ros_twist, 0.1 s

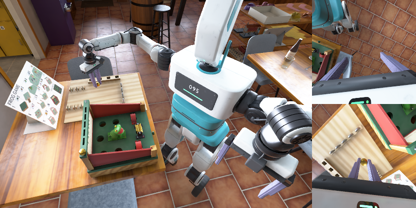R 292 -597 215, -1 0 -100, 98 20 -1, 27. L 319 304 419, 0 0 -100, 0 100 0, 128. Base. Camera 647 256 939, -50 -47 -73, -70 71 2

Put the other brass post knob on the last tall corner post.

right_twist: {linear: {x: 0.186, y: 0.107, z: 0.086}, angular: {x: 0.04, y: 0.01, z: 0.59}}
right_gripper: {position: 0.000}
left_twist: {linear: {x: 0.000, y: 0.000, z: 0.000}, angular: {x: 0.00, y: 0.00, z: 0.00}}
left_gripper: {position: 0.128}
cmd_vel: {linear: {x: 0.000, y: 0.000}, angular: {z: 0.00}}
